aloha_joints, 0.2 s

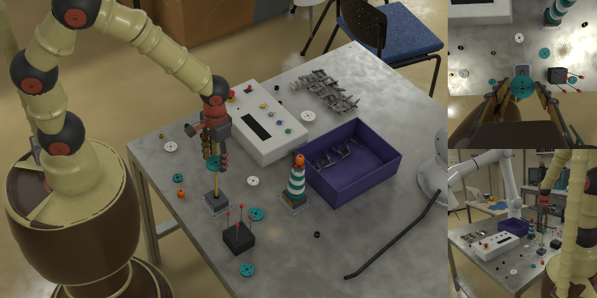R joints 17 -4 31 112 0 41 -28, 439 -125 220, 0 0 -100, 19 -98 0, 59. Torso joints 250. Base. Camera 39 -1154 1498, 25 62 -74, 92 -39 -1
[0.300, -0.077, 0.549, 1.955, 0.001, 0.709, -0.489, 0.44, 0.250, 0.000, 0.000, 0.000]

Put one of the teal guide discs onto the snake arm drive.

[0.299, -0.060, 0.568, 1.955, 0.001, 0.673, -0.487, 0.41, 0.250, 0.000, 0.000, 0.000]
